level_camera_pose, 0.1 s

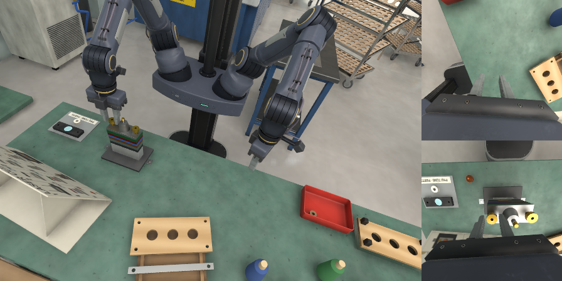R -253 602 615, 0 100 0, 97 0 -24, 32. L 241 588 474, 0 100 0, -60 0 -80, 33. Base. Camera 1576, 11 73 68, 99 -16 0
R437650404500600500597500476032 L560647368500600500440500420033 B500500500

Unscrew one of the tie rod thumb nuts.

R437651404500600500574500432032 L548643372500600500420500440033
